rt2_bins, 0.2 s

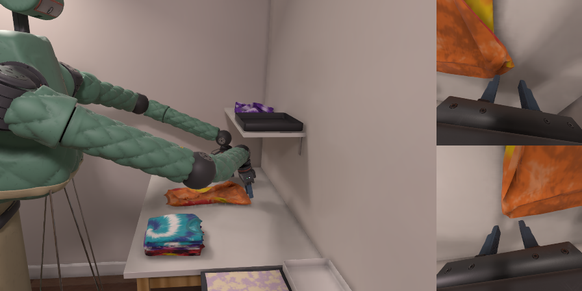R 861 297 841, 24 0 -97, 0 100 0, 40. L 832 557 849, 24 0 -97, 9 100 2, 40. Base. Camera 442 -1033 1472, 19 94 -27, 98 -19 2

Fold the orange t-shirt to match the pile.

0 126 129 126 128 128 128 175 126 128 124 128 128 128 155 128 128 128
